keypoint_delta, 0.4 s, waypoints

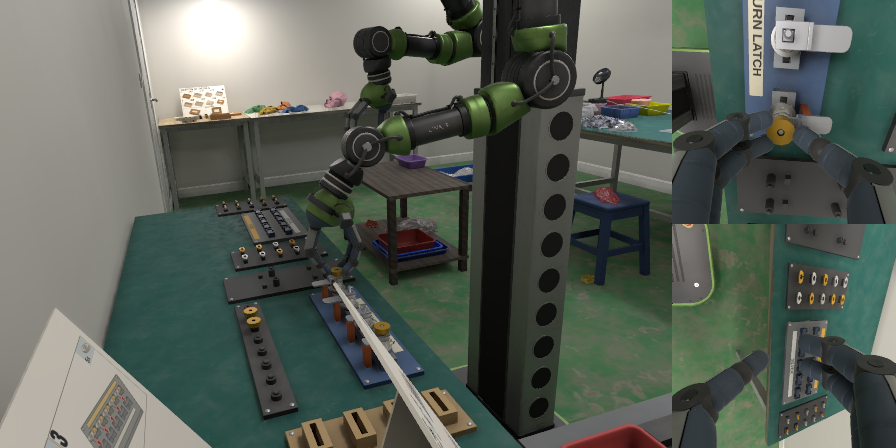R 52 201 1297, -42 88 -22, -78 -48 -40, 26, tips 0 -22 145, 12 21 147, -12 21 147. L -25 380 887, 2 100 0, -96 2 -28, 16, tips 0 16 145, 12 -18 146, -12 -16 146. Base. Camera 450, -2 31 95, 100 6 0

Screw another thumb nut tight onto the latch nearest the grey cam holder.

R500500500496498498503502502i500500500m500500500 L500500500505500499494500502 B500500500
